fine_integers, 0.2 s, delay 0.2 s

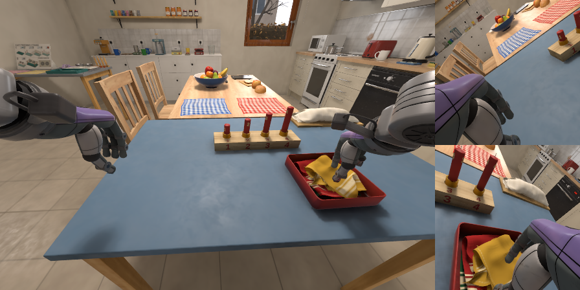R 487 -310 77, 1 0 -100, 85 -52 0, 22, tips 15 21 124, 15 72 125, 7 44 74, -10 40 66. L 473 189 143, 9 0 -100, -100 -1 -9, 25, tips 15 -27 124, 21 -67 125, 4 -67 125, -12 -67 122. Base. Camera 234 -4 338, 82 -4 -57, -5 -100 0
48691,-30989,7724,-27410,-15320,-116,2188,1498,2112,12427,1525,7239,12546,662,4361,7395,-998,4007,6604,47321,18897,14278,-21836,21699,-927,2524,1485,-2666,12412,2071,-6679,12505,411,-6699,12514,-1210,-6749,12152,0,0,0

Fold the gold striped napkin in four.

48420,-31619,7641,-29377,-11293,-74,2184,1566,2110,12424,1521,7246,12544,658,4358,7402,-997,3985,6618,47326,18929,14273,-21839,21701,-930,2584,1466,-2616,12480,2068,-6746,12522,388,-6682,12547,-1209,-6767,12157,-8,-1,0
